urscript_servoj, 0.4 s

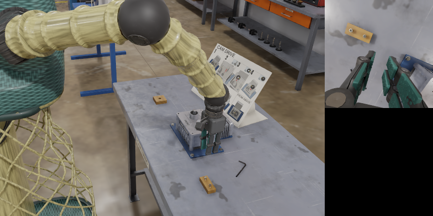R joints 120 46 25 104 -75 -46 29, 698 -390 987, 0 1 -100, -19 98 1, 26. Torso joints 845. Base. Camera 260 -1306 1757, 22 83 -52, 97 -25 3
servoj([2.0894, 0.8115, 0.4389, 1.8147, -1.3118, -0.7989, 0.5010])
rq_move(195)
set_torso([0.845])
set_base([0.000, 0.000, 0.0000])

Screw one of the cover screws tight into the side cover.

servoj([2.0306, 0.9042, 0.4080, 1.7384, -1.3486, -0.7700, 0.3478])
set_base([0.000, 0.000, -0.0001])
